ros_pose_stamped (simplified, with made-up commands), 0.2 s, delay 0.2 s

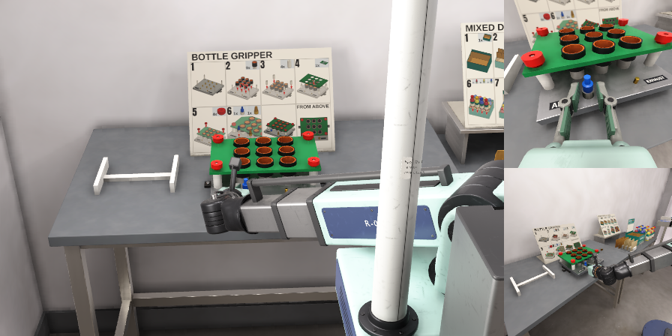R 635 372 59, 92 -26 -28, -27 -96 0, 29. Camera -847 385 923, 88 -2 -48, -4 -100 -3
pose: {position: {x: 0.6347, y: 0.3721, z: 0.0590}, orientation: {x: 0.793, y: -0.111, z: 0.594, w: 0.083}}
gripper: {position: 0.0290}

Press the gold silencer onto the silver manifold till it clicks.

pose: {position: {x: 0.6268, y: 0.3739, z: 0.0800}, orientation: {x: 0.792, y: -0.111, z: 0.594, w: 0.083}}
